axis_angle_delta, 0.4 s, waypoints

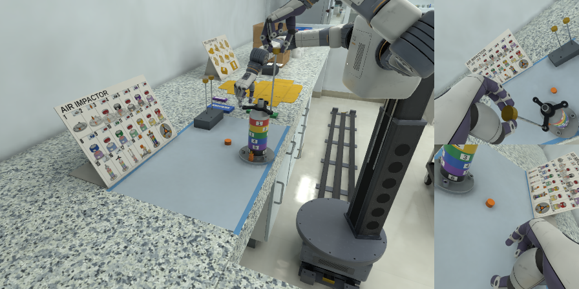R 540 -109 113, 0 0 -100, 66 75 0, 37, tips 15 11 125, 15 82 125, 6 44 74, -10 40 66, -21 39 60. L 467 227 419, 2 0 -100, -97 26 -2, 19, tips 13 -30 124, 23 -64 125, 6 -65 125, -10 -43 56, -22 -42 51. Base. Camera 594 1094 567, 6 -87 -49, -100 -6 0

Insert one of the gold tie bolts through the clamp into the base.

right position: 0.0 0.0 0.0; gripper: 3.7; thumb: 0.0 0.0 0.0; index: 0.0 0.0 0.0; middle: 0.0 0.0 0.0; ring: 0.0 0.0 0.0; little: -0.1 0.0 0.0
left position: -0.2 -0.1 -13.1; rotation: 0.10 -0.99 -0.02 0.5; gripper: 0.5; thumb: 0.1 -2.4 -0.9; index: -0.2 1.2 -0.4; middle: 0.0 1.3 -0.5; ring: 0.0 0.1 0.0; little: 0.1 0.1 0.1
base: 0.0 0.0 0.0
